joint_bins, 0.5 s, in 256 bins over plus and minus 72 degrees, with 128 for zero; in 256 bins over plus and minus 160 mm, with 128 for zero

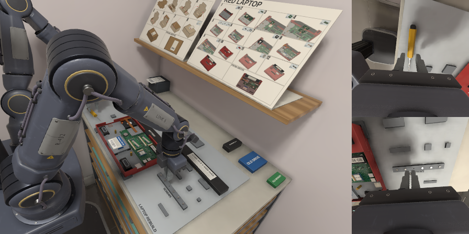R joints 0 23 -9 110 -23 46 7, 422 -277 62, 1 0 -100, 1 -100 0, 5. L joints -1 12 -17 127 -25 40 102, 327 298 56, 0 0 -100, 99 14 0, 29. Torso joints 457. Base. Camera 134 -632 620, 53 64 -55, 81 -58 10

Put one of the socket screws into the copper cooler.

105 138 133 124 128 132 156 0 128 128 128 128 128 128 128 67 128 128 128 128
